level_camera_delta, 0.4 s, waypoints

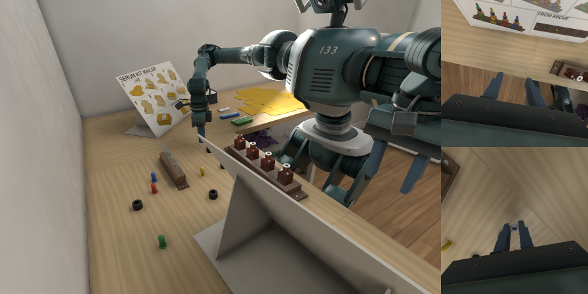R -93 414 806, -1 100 0, 7 0 100, 18. L 294 260 326, -1 100 -1, -49 0 87, 47. Base. Camera 454, -2 49 87, 100 4 0

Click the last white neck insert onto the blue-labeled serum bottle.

R603424454501467500492 L500500500
